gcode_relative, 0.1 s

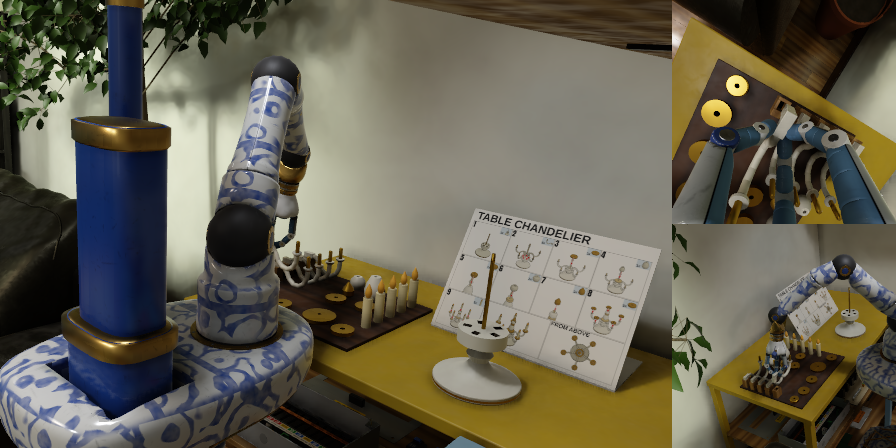R 476 346 122, 0 25 -97, 100 1 0, 9, tips 0 -18 147, 8 6 144, -8 6 144. Base. Camera -631 -772 582, 75 62 -25, 65 -76 7

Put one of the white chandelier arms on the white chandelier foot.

G91 G1 X0.0 Y0.0 Z0.0 A0.0 B0.0 C0.0 S0.0
M100 (index) 0.9 -0.1 -0.1
